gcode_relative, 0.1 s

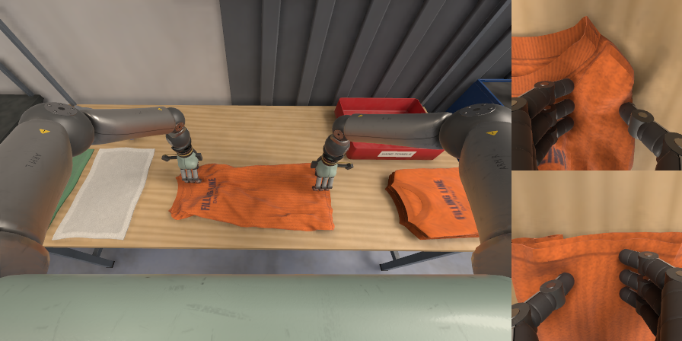R 563 -265 820, 0 0 -100, -100 0 0, 47, tips 0 -33 145, 23 31 147, 0 32 146, -23 32 147. L 598 261 821, 0 0 -100, 100 -1 0, 47, tips 0 33 144, 23 -32 147, 0 -31 146, -23 -32 147. Base. Head 0 57. Camera 126 0 1581, 54 0 -84, 0 -100 0

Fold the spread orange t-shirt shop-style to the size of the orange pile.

T1 G91 G1 X0.3 Y0.0 Z-0.9 A0.0 B0.0 C0.0 S47.6
T2 G91 G1 X-0.7 Y-0.6 Z-1.3 A0.0 B0.0 C0.0 S46.5
